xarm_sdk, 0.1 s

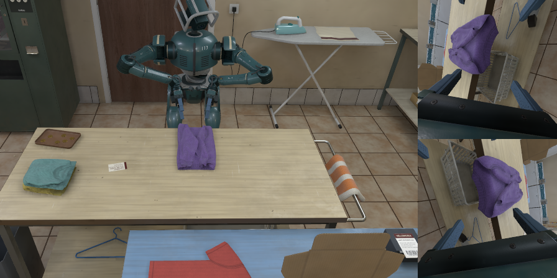R 428 -69 896, 80 21 -56, 57 1 82, 110. L 408 77 888, 80 -20 -57, -58 0 -81, 110. Base. Camera 2237 -15 2050, -80 5 -59, 3 100 3
right.set_servo_cartesian([428.1, -68.8, 896.3, 124.1, -6.6, 100.3])
right.set_gripper_position(848)
left.set_servo_cartesian([407.6, 77.1, 887.7, -125.2, -6.9, -99.4])
left.set_gripper_position(848)
base.move(0.0, 0.0, 0.0)

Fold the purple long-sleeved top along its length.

right.set_servo_cartesian([428.1, -67.0, 884.9, 116.0, -5.6, 101.1])
left.set_servo_cartesian([415.7, 74.9, 879.2, -116.9, -5.6, -100.3])
base.move(0.2, 0.0, 0.0)
